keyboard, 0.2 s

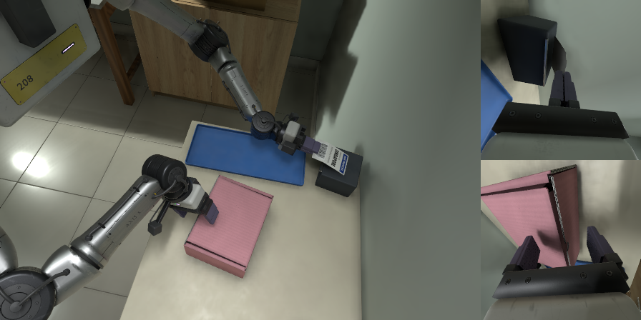R -58 750 301, 39 91 -15, -84 42 33, 82. L 278 749 517, 92 9 -37, 8 -100 -3, 0. Base. Camera 856, 6 85 53, 100 -7 0

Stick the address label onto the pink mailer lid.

R> d6 r24 s5 q4 l2 x40 L> a21 r20 s3 e4
